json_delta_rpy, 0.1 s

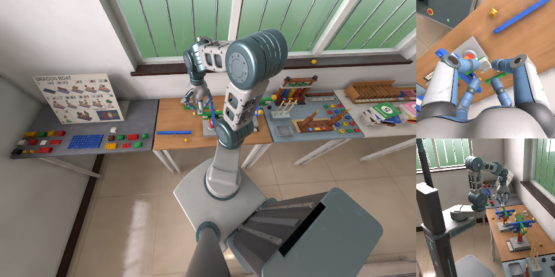R 430 -140 966, 2 -1 -100, 93 -36 3, 39, tips 0 -29 157, 29 0 157, 0 29 157, -29 0 157. Base. Head -36 61. Camera -8 124 1530, 39 -29 -88, -59 -80 0

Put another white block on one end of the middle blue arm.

{"arm": {"position": {"x": 18.5, "y": -5.6, "z": 3.4}, "rotation": {"roll": -0.1, "pitch": 0.6, "yaw": 1.3}, "grip": 0.25, "thumb": {"thumb_x": 0.0, "thumb_y": -0.4, "thumb_z": 1.1}, "index": {"index_x": 0.1, "index_y": 0.0, "index_z": 1.1}}}
